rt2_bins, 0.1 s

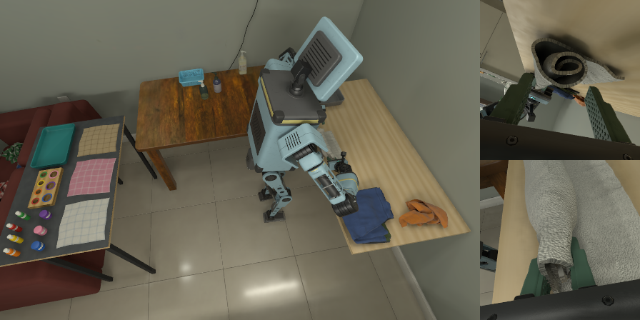R 323 -70 824, 0 84 -54, 100 0 1, 19. L 325 198 866, 0 -86 -52, 98 11 -19, 61. Base. Camera -348 -890 2207, 5 55 -83, 99 -15 -4

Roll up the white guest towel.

0 128 128 128 128 128 128 231 128 128 128 130 94 106 107 128 128 128
